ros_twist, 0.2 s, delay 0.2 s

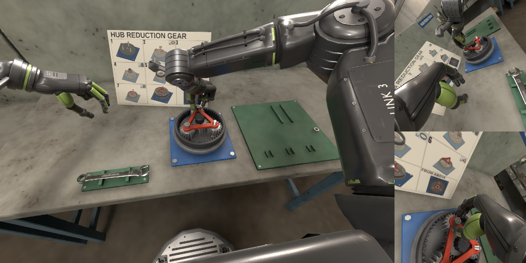R 530 -83 104, -1 -1 -100, 76 -65 0, 26, tips 16 26 124, 24 67 125, 6 68 125, -10 41 64, -21 38 58. L 478 223 170, 6 -17 -98, -34 92 -18, 26, tips 15 -27 124, 23 -67 126, 6 -67 125, -10 -40 66, -21 -39 59. Base. Head -9 50. Camera 99 -10 485, 63 -10 -77, -16 -99 0

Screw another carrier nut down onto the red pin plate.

right_twist: {linear: {x: -0.001, y: -0.003, z: 0.000}, angular: {x: 0.01, y: 0.00, z: 1.87}}
right_gripper: {position: 0.026}
right_thumb: {thumb_x: 0.000, thumb_y: 0.000, thumb_z: 0.000}
right_index: {index_x: 0.000, index_y: 0.000, index_z: 0.000}
right_middle: {middle_x: 0.000, middle_y: 0.000, middle_z: 0.000}
right_ring: {ring_x: 0.000, ring_y: 0.000, ring_z: 0.005}
right_little: {little_x: -0.001, little_y: 0.003, little_z: 0.006}
left_twist: {linear: {x: 0.000, y: 0.000, z: 0.000}, angular: {x: 0.00, y: 0.00, z: 0.00}}
left_gripper: {position: 0.026}
left_thumb: {thumb_x: 0.000, thumb_y: 0.000, thumb_z: 0.000}
left_index: {index_x: 0.000, index_y: 0.000, index_z: 0.000}
left_middle: {middle_x: 0.000, middle_y: 0.000, middle_z: 0.000}
left_ring: {ring_x: 0.000, ring_y: 0.000, ring_z: 0.000}
left_little: {little_x: 0.000, little_y: 0.000, little_z: 0.000}
cmd_vel: {linear: {x: 0.000, y: 0.000}, angular: {z: 0.00}}
head: {pan: 0.00, tilt: 0.00}
